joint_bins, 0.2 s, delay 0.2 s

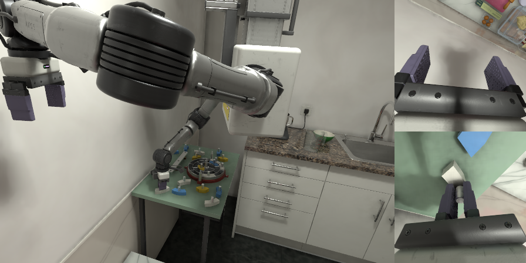R joints 25 35 -72 91 36 -69 35, 361 -183 861, 0 0 -100, -39 92 0, 13. L joints 114 57 -101 95 104 -98 38, 525 358 1427, 0 0 -100, 0 100 0, 94. Torso joints 605. Base. Camera 183 814 1572, 1 -93 -36, -100 -3 6

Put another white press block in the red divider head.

129 130 129 133 129 125 129 0 128 128 128 128 128 128 128 255 128 128 128 128
